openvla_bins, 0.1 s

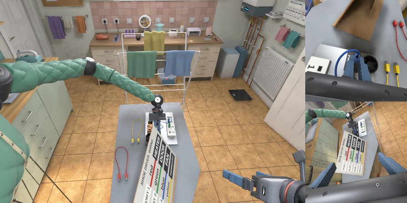R 259 209 504, -32 6 95, 94 16 31, 110. L 31 199 1193, 1 100 -8, -100 1 -3, 12. Base. Camera 1837, 1 -78 -63

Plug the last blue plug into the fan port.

128 128 128 128 128 128 255 128 130 130 128 128 128 0 128 128 128
